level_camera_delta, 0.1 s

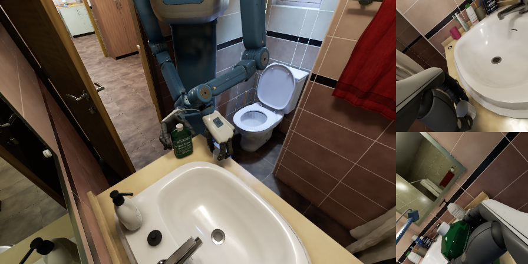R -111 579 598, 47 8 -88, -88 1 -47, 94, tips 22 9 179, 29 130 181, 6 119 178, -17 127 173, -39 145 147. L 55 645 552, 1 100 0, -67 1 74, 31, tips 22 -39 176, 34 -92 178, 9 -92 177, -14 -59 80, -31 -59 72. Camera 699, -4 68 73, 100 5 0

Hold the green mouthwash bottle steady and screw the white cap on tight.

R500500500500500500485t500508500i500500500m500492499r500499500l500501499 L495454501500503500485t502478494i498512497m500511496r499498499l500500500
